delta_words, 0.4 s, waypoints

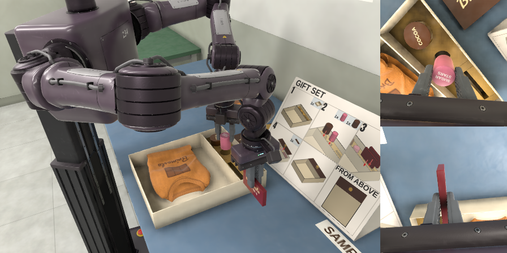R 116 570 604, 0 100 0, -93 0 -37, 10. L 64 606 867, 0 100 0, 92 0 -39, 35. Base. Camera 706, -5 54 84, 100 9 0

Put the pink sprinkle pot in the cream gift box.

R right 0 close 2 L left 1 down 15 close 5 B500500500
